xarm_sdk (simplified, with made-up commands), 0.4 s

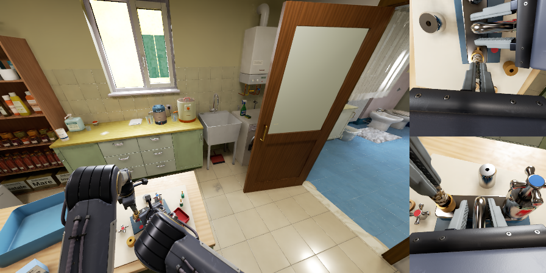R 562 246 77, 66 45 -60, 56 -83 0, 34. L 542 300 135, 1 0 -100, -94 -35 -1, 6. Base. Camera 61 -11 822, 86 -12 -50, -13 -99 0
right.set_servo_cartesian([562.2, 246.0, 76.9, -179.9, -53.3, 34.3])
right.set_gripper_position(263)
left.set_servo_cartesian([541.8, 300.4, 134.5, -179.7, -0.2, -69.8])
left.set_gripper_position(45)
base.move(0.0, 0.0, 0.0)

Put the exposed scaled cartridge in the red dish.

right.set_servo_cartesian([559.9, 239.7, 69.2, -180.0, -50.1, 34.0])
left.set_servo_cartesian([542.9, 300.7, 160.1, -179.8, -0.2, -69.8])
left.set_gripper_position(0)
base.move(-0.1, 0.0, 0.0)
